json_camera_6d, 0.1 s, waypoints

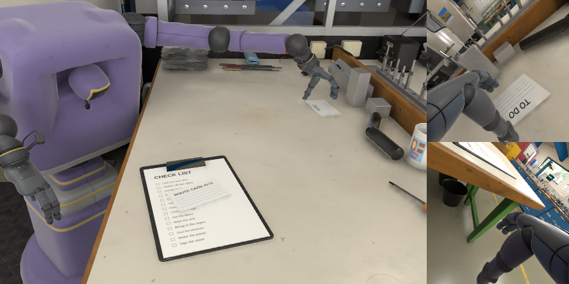R -403 152 861, -2 87 50, 72 36 -59, 83, tips 17 -11 104, 26 92 107, 7 92 107. L 369 -161 1261, 1 87 49, -99 8 -13, 83, tips 17 12 104, 26 -92 107, 7 -92 107. Camera 1361, 1 -87 -49
{"right": {"position": [-0.403, 0.152, 0.861], "rotation": [0.690, -0.347, 0.635, 0.724, 0.356, -0.592], "gripper": 0.083, "thumb": [0.017, -0.011, 0.104], "index": [0.026, 0.092, 0.107], "middle": [0.007, 0.092, 0.107]}, "left": {"position": [0.369, -0.161, 1.261], "rotation": [0.153, 0.482, -0.863, -0.988, 0.080, -0.130], "gripper": 0.083, "thumb": [0.017, 0.012, 0.104], "index": [0.026, -0.092, 0.107], "middle": [0.007, -0.092, 0.107]}}

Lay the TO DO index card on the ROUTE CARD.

{"right": {"position": [-0.403, 0.153, 0.861], "rotation": [0.689, -0.346, 0.636, 0.724, 0.349, -0.595], "gripper": 0.083, "thumb": [0.017, -0.011, 0.104], "index": [0.026, 0.092, 0.107], "middle": [0.007, 0.092, 0.107]}, "left": {"position": [0.370, -0.156, 1.262], "rotation": [0.152, 0.482, -0.863, -0.988, 0.080, -0.129], "gripper": 0.083, "thumb": [0.017, 0.012, 0.104], "index": [0.026, -0.092, 0.106], "middle": [0.007, -0.092, 0.106]}}
